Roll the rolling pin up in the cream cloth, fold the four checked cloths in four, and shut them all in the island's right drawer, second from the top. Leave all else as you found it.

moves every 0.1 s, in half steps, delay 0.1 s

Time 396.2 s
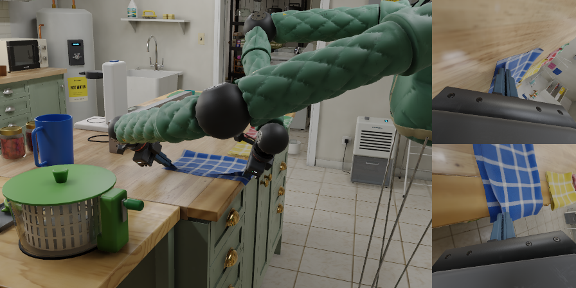C516 R523621568474572564528442577002e541508636 L460621589558565549524429566002e505546467

hold
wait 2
R503498501500500500510 L503496501500500500510
R503498501500500500505 L503496501500500500505
R503496501500500500504 L503496501500500500508
R503494501 L503494501
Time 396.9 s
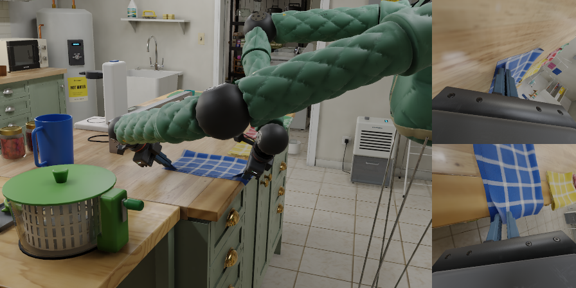C516 R523621568474572564528442577012e541509636 L460621589558565549524429566006e505546467

R503492501501500502506 L503492501500500500509
R503492501 L503492501
R504492499500500500500e499496496 L504490501
R503490497 L501490497
R504488494500500500504 L498488494499500503504
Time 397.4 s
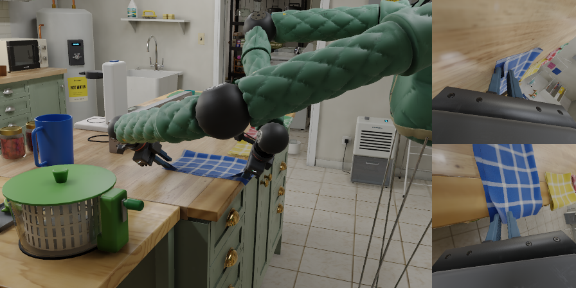C516 R523620568473572564528442577014e540508636 L461620589558565549524429566014e505546467

R507488489 L493488492
R507486485 L490484489500500500500
R508484482 L486484486
R508480480500500500504 L486482484500500500504
R510476480 L486478484
